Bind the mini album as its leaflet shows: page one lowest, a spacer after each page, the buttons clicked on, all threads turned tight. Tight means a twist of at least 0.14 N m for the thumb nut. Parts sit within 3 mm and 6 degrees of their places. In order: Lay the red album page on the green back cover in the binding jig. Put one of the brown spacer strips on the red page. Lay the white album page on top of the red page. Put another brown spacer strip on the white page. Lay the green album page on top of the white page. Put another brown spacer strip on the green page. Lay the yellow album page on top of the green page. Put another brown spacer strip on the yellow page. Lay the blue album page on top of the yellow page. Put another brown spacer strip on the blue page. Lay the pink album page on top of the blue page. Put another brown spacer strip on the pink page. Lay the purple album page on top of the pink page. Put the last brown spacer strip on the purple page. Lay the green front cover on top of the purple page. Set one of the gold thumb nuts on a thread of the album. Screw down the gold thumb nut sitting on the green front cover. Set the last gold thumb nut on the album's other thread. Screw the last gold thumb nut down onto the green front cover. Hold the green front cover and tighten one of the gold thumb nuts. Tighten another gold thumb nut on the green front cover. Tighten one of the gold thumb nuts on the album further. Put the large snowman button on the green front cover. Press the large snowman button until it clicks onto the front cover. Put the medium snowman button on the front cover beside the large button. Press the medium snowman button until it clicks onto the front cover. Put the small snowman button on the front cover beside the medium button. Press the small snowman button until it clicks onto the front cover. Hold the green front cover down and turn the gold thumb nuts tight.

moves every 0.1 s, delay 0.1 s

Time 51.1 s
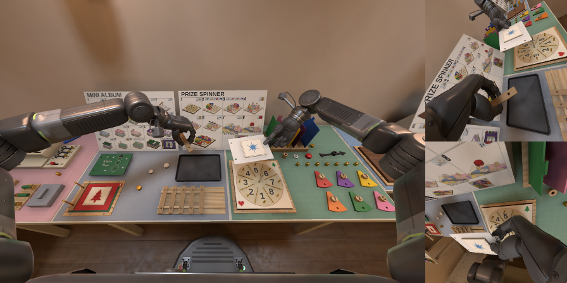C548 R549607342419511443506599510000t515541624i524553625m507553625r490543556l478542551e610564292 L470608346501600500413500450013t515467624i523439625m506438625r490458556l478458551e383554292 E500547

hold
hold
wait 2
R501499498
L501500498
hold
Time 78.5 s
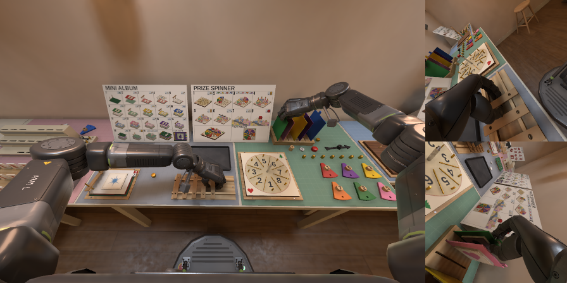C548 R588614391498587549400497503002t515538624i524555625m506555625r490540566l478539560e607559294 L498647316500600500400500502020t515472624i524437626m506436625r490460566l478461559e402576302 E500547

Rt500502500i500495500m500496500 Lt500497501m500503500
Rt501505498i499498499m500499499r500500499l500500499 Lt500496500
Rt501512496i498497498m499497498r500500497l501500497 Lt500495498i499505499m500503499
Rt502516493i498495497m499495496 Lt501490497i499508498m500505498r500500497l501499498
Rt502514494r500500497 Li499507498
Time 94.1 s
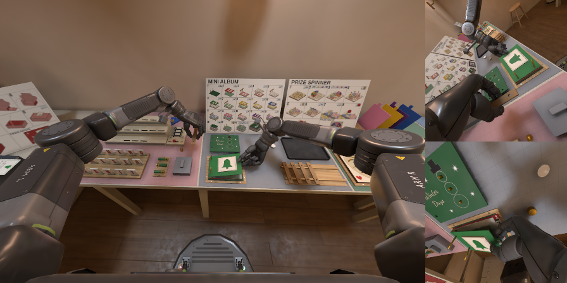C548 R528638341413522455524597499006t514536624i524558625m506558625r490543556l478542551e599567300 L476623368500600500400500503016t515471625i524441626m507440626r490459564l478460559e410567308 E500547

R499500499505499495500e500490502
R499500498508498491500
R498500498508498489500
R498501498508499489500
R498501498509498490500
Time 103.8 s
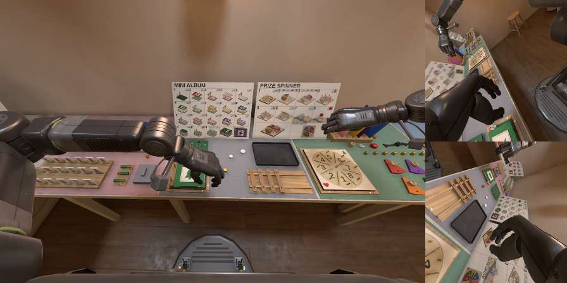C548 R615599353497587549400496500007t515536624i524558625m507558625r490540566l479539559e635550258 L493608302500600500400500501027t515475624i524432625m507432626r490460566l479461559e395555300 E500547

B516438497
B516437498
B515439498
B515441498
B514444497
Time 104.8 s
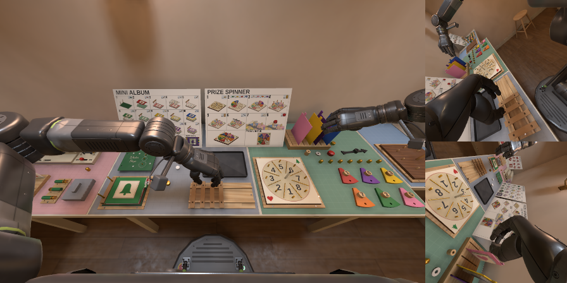C548 R614600353497587549400496500007t515536624i524558625m507558625r490540566l479539559e633550257 L492608302499600500400499501027t515475624i524432625m507432626r490460566l479461559e392555299 E500547

B507472499
B506479499
B504486499
B502492500
hold
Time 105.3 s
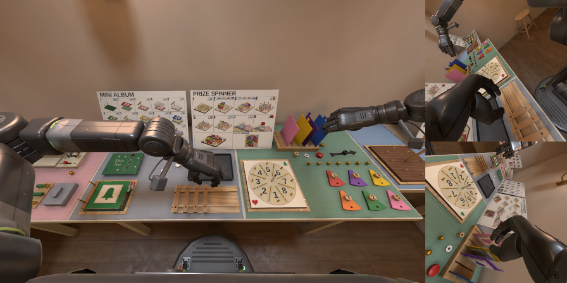C548 R614600353497587549400496500007t515536624i524558625m507558625r490540566l479539559e630550257 L492608302499600500400499501027t515475624i524432625m507432626r490460566l479461559e390555298 E500547

hold
hold
hold
hold
hold
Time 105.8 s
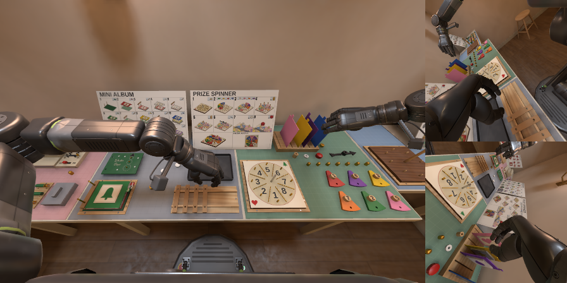C548 R614599353497587549400496500007t515536624i524558625m507558625r490540566l479539559e632550257 L493608302500600500400500501027t515475624i524432625m507432626r490460566l479461559e392555299 E500547

hold
hold
R496498520 L497519500
R494499542 L495540501
R491500552 L494549502
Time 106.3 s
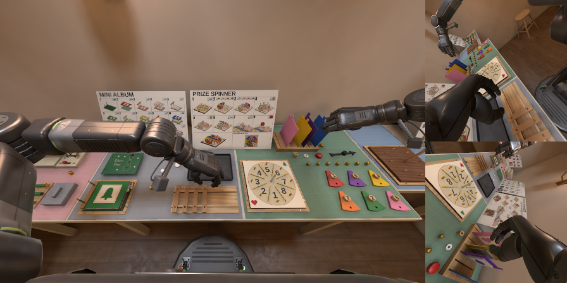C548 R614599356497587550400496501007t515536624i524558625m507558625r490540566l479539559e630550261 L493611303499600500400499501027t515475624i524432625m507432626r490460566l479461559e391557299 E500547

R491501551 L494548502500499499500
R493507539 L494547501e500523495
R495512526e477516531 L495544500
R498508512e487513515 L497526499
Re496505504 L499508498
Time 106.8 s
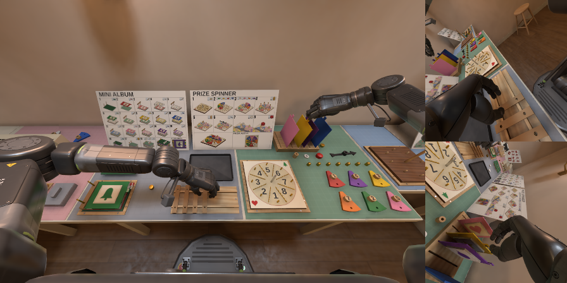C548 R611602379496587549400496500007t515536624i524558625m507558625r490540566l479539559e617553285 L490637303500600500400500500028t515475624i524432625m507432626r490460566l479461559e391570296 E500547

hold
R499499499501500500500
hold
hold
hold
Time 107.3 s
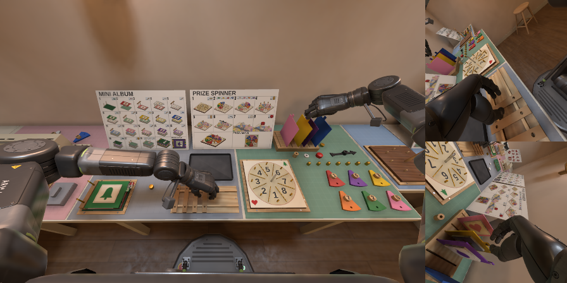C548 R611603380496587550400496500007t515536624i524558625m507558625r490540566l479539559e615554287 L490639303500600500400500500028t515475624i524432625m507432626r490460566l479461559e391571296 E500547

hold
L499499500
L498499500
hold
L499499499
hold
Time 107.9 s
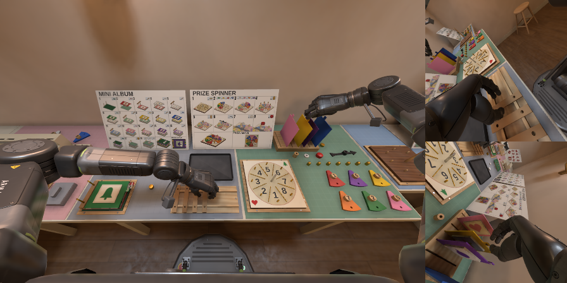C548 R611603380496587550400496500007t515536624i524558625m507558625r490540566l479539559e615554286 L490639303500600500400500500028t515475624i524432625m507432626r490460566l479461559e391571296 E500547

hold
R499503498 L500506498
R500508497 L501512498
R500511497 L500512498
R500510498 L499508499
R499509498 L499507499
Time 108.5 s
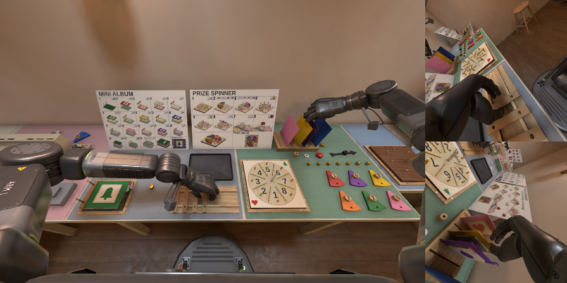C548 R611608379496587550400496500007t515536624i524558625m507558625r490540566l479539559e616557286 L490644303500600500400500500028t515475624i524432625m507432626r490460566l479461559e392574296 E500547

R498507499 L499507499
R498506499
R498506499
R499506499
R499506499
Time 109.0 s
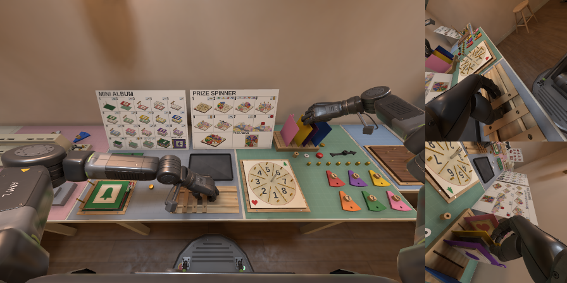C548 R611612379496587550400496500007t515536624i524558625m507558625r490540566l479539559e615559286 L490646303500600500400500500028t515475624i524432625m507432626r490460566l479461559e392575295 E500547

hold
R498500499
hold
hold
Rt500502501i500498501m500497500 Lt500498500i500502500m500504499
Rt500504501i500496501m500495500 Lt500496500i500504500m500506499
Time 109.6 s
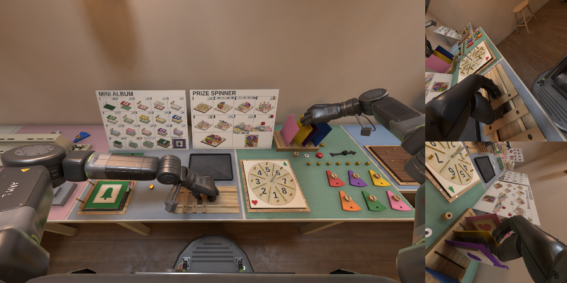C548 R611614379496587550400496500007t515536624i524558625m507558625r490540566l479539559e615559286 L490646303500600500400500500028t515475624i524432625m507432626r490460566l479461559e392575295 E500547

Ri500495500m500494500 L499500500i500504500
Rt500506500i500493500m500495500 Lt500496500i500505500m500504500
Rt501507497i499496498m499497498 Lt500496500
Rt502513495i498494498m499495497r500500497l500500498
Rt502518492i498493496m499493495 Lt500496499i499502499m499502499
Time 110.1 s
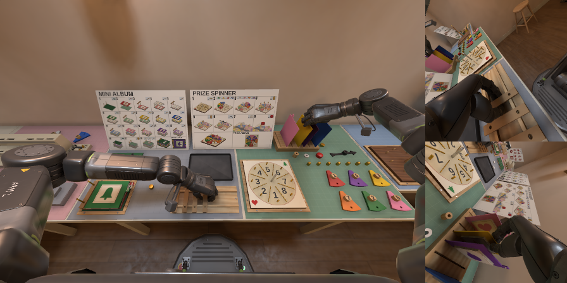C548 R611614379496587550400496500000t515539625i524553626m507553626r490540566l479539559e615559286 L490646303500600500400500500017t515470624i524438625m507438625r490460566l479461559e392575295 E500547

Rt502516494r500500497l501500497 Lt501490497i499504498m499505498r500500498l500500498
Rt502516494i498492497r500500497 Lt501486495i499506498m499507497r500500497l501500497
Ri498492497r500500497l501501498 Li499506498
Rr500500497l500500498 Lt501487496i499507498m500507497r500500497l501499497
Lr500500497
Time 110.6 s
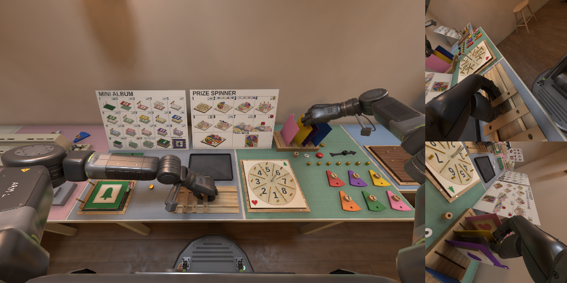C548 R611614379496587550400496500000t515540624i523553625m506553625r490540561l479540556e615560286 L490646303500600500400500500014t515467623i524439625m506439625r490460563l479461557e392575295 E500547

Rr500501497l500500498 Ll500500498
Lr500500497l500500498
R499497499 L499497499
R499489499r499501498l500501498 L499488499r500499497l500499498
R499480499 L499478499
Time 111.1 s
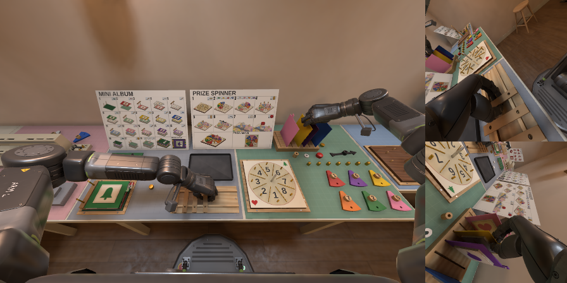C548 R611613379496587550400496500000t515540624i524553625m506553625r491541558l479540553e615559286 L490645303500600500400500500013t515468624i524439625m506439625r491460559l479460553e392574295 E500547

R500476498 L498474502501499501500
R499474496t501516494r500502499l500501499 L496473506500497500500r499499499l500499499
R499470488 L491473515500494500500e493481498
R499467476 L487472525500491500500
R499477460 L483473532500489500500t500488496r500499499l500499499
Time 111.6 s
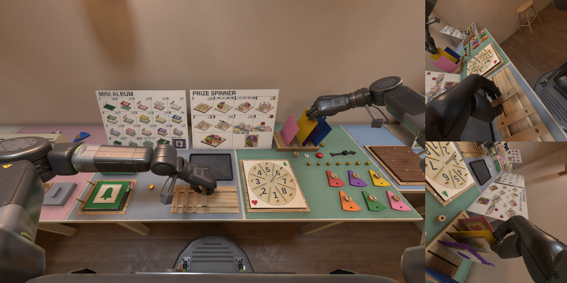C548 R611602377496587550400496500000t515540624i524553625m506553625r490543556l478542551e618554283 L488633307500600500400500495013t515468624i524439625m506439625r490459557l479459552e389568295 E500547

R498491449499501501500 L481475536500487500500
R496496447497503501500 L481474539500486500500
R491497451493507501500 L480475539500487500500r500498499
R482498462485515500500 L480476539500487500500e495485497
R473499475477522500500 L479476539500486500500
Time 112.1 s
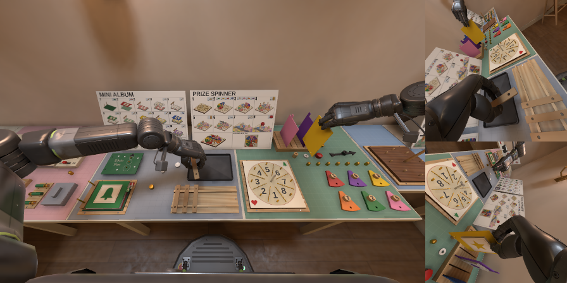C548 R608596351500590543401496510000t514541624i524553625m506553625r490543556l478542551e632552254 L478618329500600500405500470013t514468623i524439625m506439625r490457556l478458551e383558292 E500547

R469498489473527501500 L479476540500486500500
R469499498471529501500 L481477537500487500500
R470500502471529500500 L489485522500492500500
R470501502471530500500e487488534 Le501499501
R470501501471530500500e483488534 L499499500
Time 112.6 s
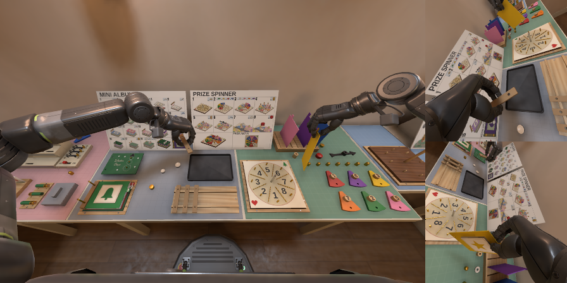C548 R595597345509599496415510551000t514541624i524553625m506553625r490543556l478542551e630549262 L470608345500600499413500451013t514468623i524440625m506439625r490457555l478458551e383555292 E500547

R471500500471530500500e481490533
R471502500472530500500e481493532
R471502501472530500500e480495530
R472503500471530500500e480498529
R473503499471529500500e480500527
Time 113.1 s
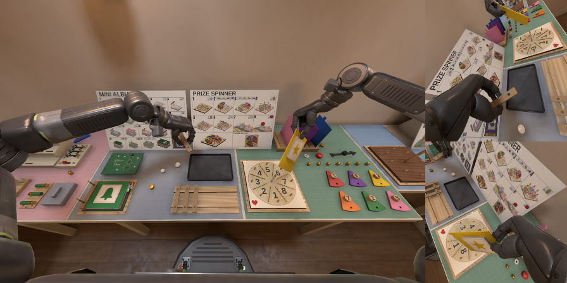C548 R579597344491582444452546575000t514541624i524553625m506553625r490543556l478542551e620544280 L470608346500600500413500451013t514468623i524440625m506439625r490457555l478458551e383555292 E500547

R473504498472529500500e482503523
R473504497472530500500e485504518
R474504497472530500500e487506515
R474503496472529500500e490507511
R474503495472529500500e493509509
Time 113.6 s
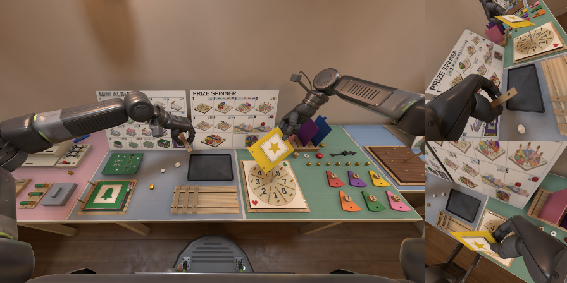C548 R563599342452545424490583555000t514541624i524553625m506553625r490543556l478542551e612546290 L470608345500600500413500451013t514468623i524440625m506439625r490457555l478458551e383555292 E500547

R474504495471529500500e496509504
R474503495471529501500e499507501
R475504494474527500500e503510498
R484502495483517500500
hold
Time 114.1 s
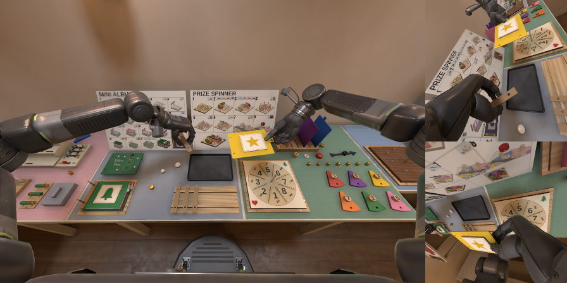C548 R547600341416508447507600505000t514540624i524553625m506553625r490543556l478542551e611550292 L470608345500600499413500451013t514468623i524440625m506439625r490457555l478458551e384555292 E500547

hold
L500499499t502487497m499508497
hold
R500499499500501500500
B499502500
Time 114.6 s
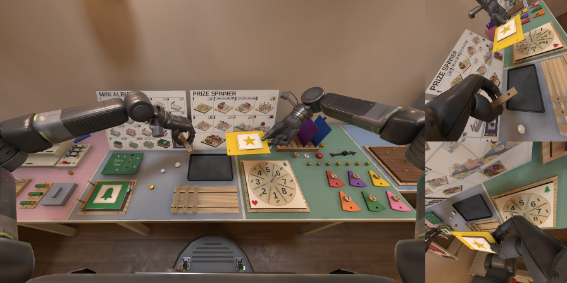C548 R546600341413505450506600499000t514540624i524553625m506553625r490543556l478542551e611551291 L470608345500600500413500451013t515468624i524440625m506440625r490457555l478458551e384555292 E500547

B498507500
Lt501488496i499505499m500506498 B496515500
B493524500
R495497498 Lt500489497m500505498 B491532500
Lt500491497 B489540500
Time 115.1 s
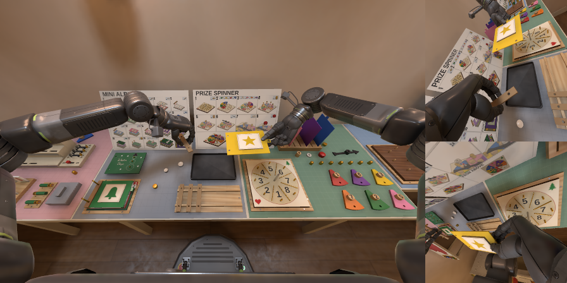C548 R545600340413505451506600499000t514540624i524553625m506553625r490543556l478542551e610551291 L469608345500600500413499451014t515468624i524439625m506440625r490457555l478458551e382555291 E500547

Li499505498 B487546500
Lt500492498i499504499 B486551499
B485556499
Lt501488496i500505498m500506497 B483560499
B482564500
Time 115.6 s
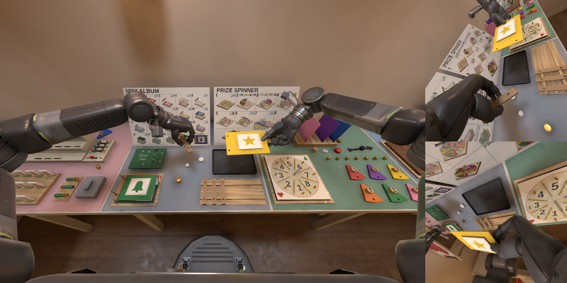C548 R546600341413505451506600499000t514540624i524553625m506553625r490543556l478542551e607551290 L469608345500600500413500451014t515469624i523439625m506440625r490457555l478458551e379555290 E500547

Li500506498m500507497 B482566500
Lt501487496 B481568500
Lt501486496i499507499m500508497 B481567500
Ri498491496m500494497 Lt501485496 B482566499
B482563499
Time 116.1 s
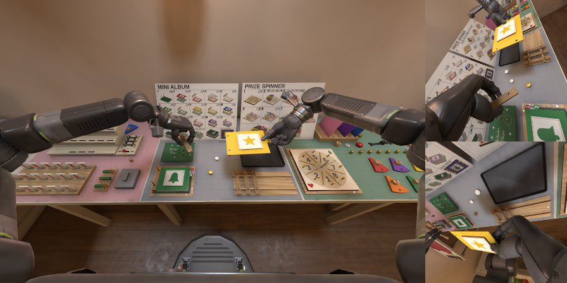C548 R546600341413505451506600499000t514540624i524553625m506553625r490543556l478542551e612551291 L470608345500600500413500451013t515468624i524440625m506440625r490457555l478458551e384555292 E500547

Lt501486496i498506498 B483560500
Lt501489497i499504498m499506498 B484556500
Lt500492498i499503498m499505498 B485553500
Lt500494498i500503499m499504498r500500501 B487547500
Li499503499l500500501 B489540500
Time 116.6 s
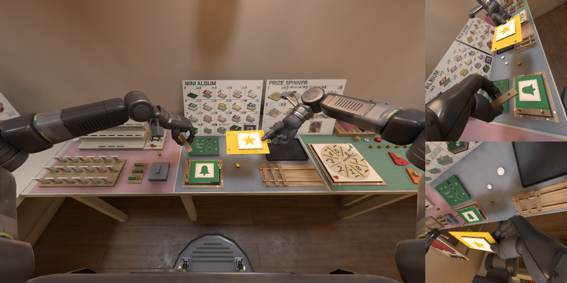C548 R546600341413505451507600499000t514540624i524552625m507553625r490543556l478542551e612551291 L470608346500600500413500451014t515468624i524440625m506440625r490457555l478458551e384555292 E500547

Lt500492498m500505498 B491532499
Lt501489497i499504499m500505498 B493525499
Lt501486496i499506498m500507497 B495518500
Lt501486496l501500499 B498509500
hold
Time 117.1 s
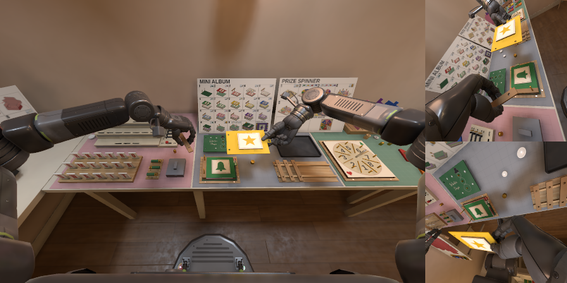C548 R546600341413505451507600499000t514540624i524552625m507553625r490543556l478542551e612551292 L470608346500600500413500451014t515469624i523440625m506440625r490457556l478458552e385555292 E500547

Lr499500499
hold
hold
Lt501488497i500505499
Lm499506498
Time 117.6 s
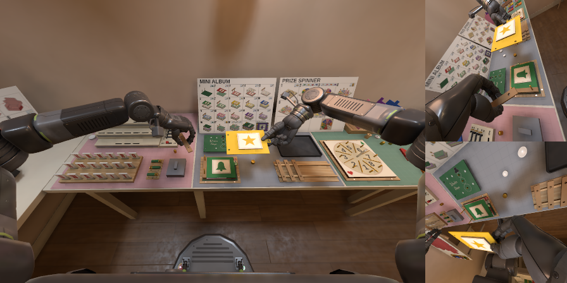C548 R546600341413505451506600499000t514540624i524552625m507553625r490543556l478542551e611551291 L470608345500600500413500451014t515468624i523440625m507440625r489457556l478458551e383555292 E500547

hold
Lt501490497i499504499
Lt500492498m500505498
Rt503516494i498492497m499493497 Lt500494498i499503499m500504498
R491507499 L499503504500504500500t500495499i500502499r500500501l500501501
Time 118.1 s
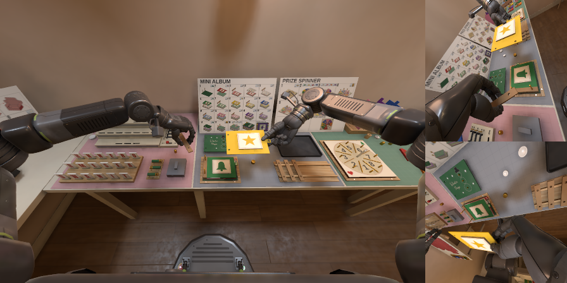C548 R546600341413505451506600499000t514540624i524552625m507553625r490543556l478542551e611551291 L470608345500600500413500451014t515469624i524440626m506440625r489457556l478458551e383555292 E500547

R477522500498499498500 L498509514500510500500t500496499m500503499r500501502l500501502
R467533501497498497500e480521517 L498514521500515500500t500494499
R463537501497499498500 L498516524500517499500t500492498i499502499m500504499
R465536500497499498500 L498516523501517499500t501491498i499503499
R470532500498499498500 L498515522501516500500t501492498r500500499l501500499
